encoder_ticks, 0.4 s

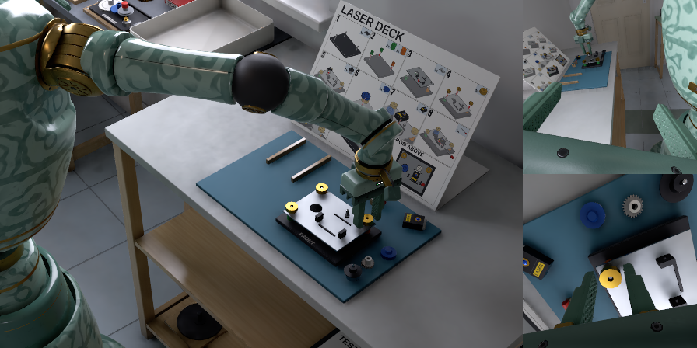R joints 38 100 -78 71 136 -58 -74, 227 -720 58, 0 0 -100, -77 64 0, 33. L joints 48 36 -42 104 -82 89 -116, 392 42 256, -40 -89 -22, -80 45 -39, 110. Torso joints 297. Base. Camera -965 -903 1195, 72 24 -65, 32 -95 0
2478,3187,1161,2852,3598,1389,1202,33,2599,2456,1569,3235,1117,3059,727,110,297,0,0,2048

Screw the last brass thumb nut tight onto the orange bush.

2542,3187,1114,2854,3579,1379,591,33,2599,2456,1569,3235,1117,3060,727,110,297,0,0,2048
